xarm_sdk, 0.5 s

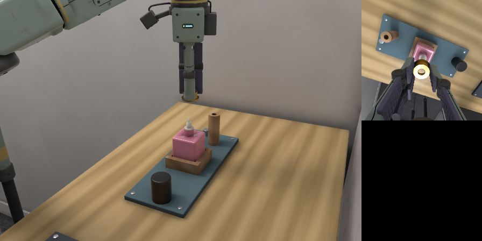R 680 309 175, 0 0 -100, 57 -82 0, 25. Camera 1062 -165 388, -59 69 -42, 76 65 -2
arm.set_servo_cartesian([679.5, 309.3, 175.3, -180.0, -0.3, 35.1])
arm.set_gripper_position(177)

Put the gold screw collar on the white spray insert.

arm.set_servo_cartesian([678.6, 305.9, 142.2, -180.0, 0.0, 55.3])
arm.set_gripper_position(109)
